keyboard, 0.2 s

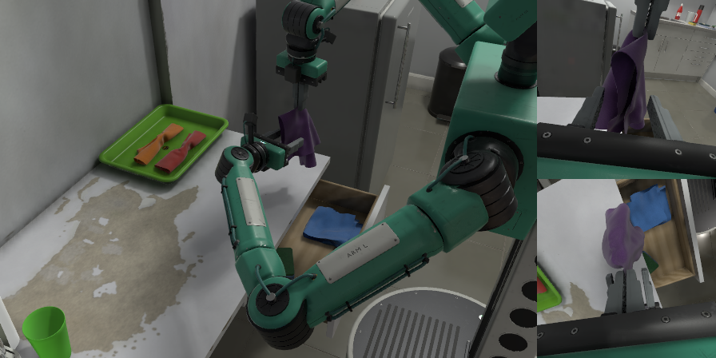R 81 659 1120, 1 100 0, 80 -1 -59, 2. L 53 739 1092, 58 17 79, 81 -1 -59, 57. Base. Camera 1692, 0 62 78, 100 -1 0

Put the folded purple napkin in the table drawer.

R> z2 L> s1 x4
